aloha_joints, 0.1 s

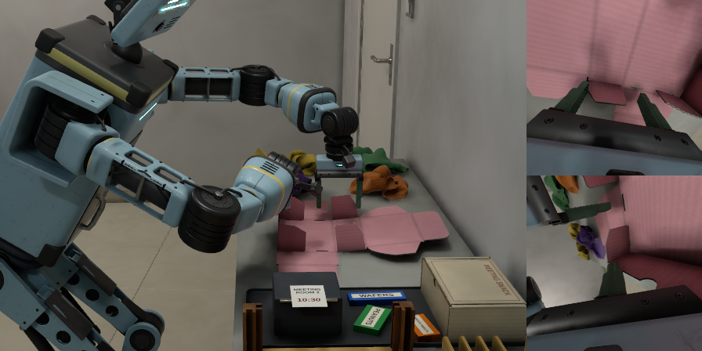R joints 96 24 -81 100 90 -40 62, 469 102 81, -2 83 -56, 2 -56 -83, 0. L joints 119 25 -98 74 90 -80 -39, 612 152 49, 2 0 -100, -100 -3 -2, 88. Torso joints 344. Base. Camera 553 -1576 662, -7 95 -30, 100 7 0
[2.072, 0.428, -1.711, 1.286, 1.564, -1.396, -0.681, 0.80, 1.676, 0.411, -1.407, 1.745, 1.566, -0.705, 1.078, 0.00, 0.344, 0.000, 0.000, 0.000]

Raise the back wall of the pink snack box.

[2.105, 0.449, -1.733, 1.341, 1.594, -1.402, -0.654, 0.79, 1.672, 0.395, -1.431, 1.723, 1.546, -0.718, 1.088, 0.00, 0.343, 0.000, 0.000, 0.000]
